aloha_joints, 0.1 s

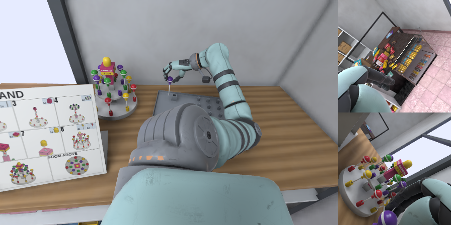R joints -42 34 84 95 130 -94 -35, 59 -683 182, 33 -21 -92, 94 2 34, 20, tips 13 21 105, 20 54 105, 6 54 106. L joints 106 93 -55 112 135 -113 84, 414 292 456, 1 0 -100, -100 0 -1, 81, tips 13 10 103, 18 -89 104, 3 -90 105. Torso joints 281. Base. Head -85 44. Camera 42 -83 564, 1 -72 -69, -99 -9 9
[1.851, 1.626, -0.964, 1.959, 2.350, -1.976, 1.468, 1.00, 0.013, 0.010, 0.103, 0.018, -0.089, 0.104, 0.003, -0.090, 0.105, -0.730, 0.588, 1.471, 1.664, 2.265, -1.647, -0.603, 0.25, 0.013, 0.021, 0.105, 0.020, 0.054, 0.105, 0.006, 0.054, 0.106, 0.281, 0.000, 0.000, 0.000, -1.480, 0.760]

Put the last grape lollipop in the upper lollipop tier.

[1.852, 1.626, -0.964, 1.958, 2.350, -1.977, 1.468, 1.00, 0.013, 0.010, 0.103, 0.018, -0.089, 0.104, 0.003, -0.090, 0.105, -0.696, 0.695, 1.397, 1.649, 2.332, -1.669, -0.612, 0.06, 0.014, 0.032, 0.102, 0.019, 0.049, 0.104, 0.005, 0.047, 0.103, 0.281, 0.000, 0.000, 0.000, -1.480, 0.760]
